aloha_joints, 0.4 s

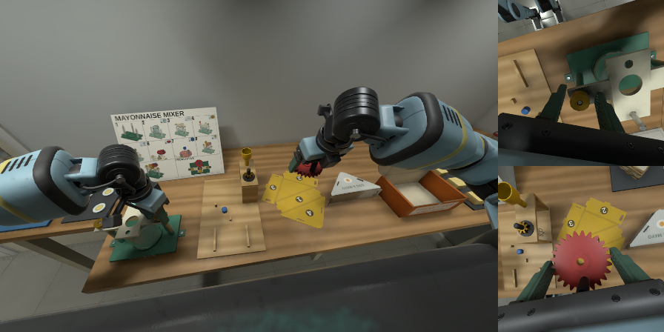R joints 87 55 -67 127 -108 95 61, 421 -228 249, 37 3 -93, 12 -99 1, 89. L joints 90 51 -90 119 -97 88 -139, 380 222 135, -1 2 -100, 46 89 1, 46. Torso joints 513. Base. Head -8 44. Camera 100 -12 582, 71 -10 -69, -14 -99 0
[1.576, 0.888, -1.564, 2.072, -1.700, 1.540, -2.432, 0.42, 1.514, 0.952, -1.168, 2.222, -1.878, 1.666, 1.071, 0.81, 0.513, 0.000, 0.000, 0.000, -0.141, 0.768]

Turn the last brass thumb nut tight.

[1.596, 0.891, -1.548, 2.078, -1.675, 1.561, -2.427, 0.42, 1.515, 0.952, -1.168, 2.222, -1.877, 1.667, 1.071, 0.71, 0.513, 0.000, 0.000, 0.000, -0.140, 0.767]
